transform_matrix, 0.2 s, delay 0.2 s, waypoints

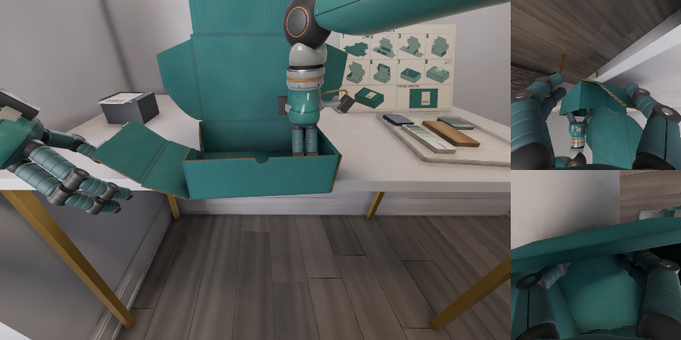R 551 -93 20, -1 -7 -100, -100 7 1, 68, tips 0 -44 146, 12 43 146, -12 39 146. L 433 212 65, 35 -52 -78, 84 54 1, 90, tips 0 54 145, 12 -53 146, -12 -53 147. Base. Head 0 34. Camera 193 0 240, 83 0 -56, 0 -100 0
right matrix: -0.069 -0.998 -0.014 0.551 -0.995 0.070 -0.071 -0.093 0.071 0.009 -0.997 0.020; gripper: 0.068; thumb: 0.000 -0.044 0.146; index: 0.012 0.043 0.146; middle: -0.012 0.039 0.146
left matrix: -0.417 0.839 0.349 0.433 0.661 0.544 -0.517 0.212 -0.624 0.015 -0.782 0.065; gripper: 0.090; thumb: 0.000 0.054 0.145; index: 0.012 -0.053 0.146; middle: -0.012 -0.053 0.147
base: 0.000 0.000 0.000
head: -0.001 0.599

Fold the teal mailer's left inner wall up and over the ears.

right matrix: -0.074 -0.997 0.003 0.552 -0.994 0.073 -0.087 -0.095 0.086 -0.009 -0.996 0.004; gripper: 0.052; thumb: 0.000 -0.042 0.145; middle: -0.012 0.022 0.146
left matrix: -0.329 0.838 0.436 0.461 0.808 0.489 -0.329 0.169 -0.489 0.244 -0.838 0.087
head: 0.000 0.599
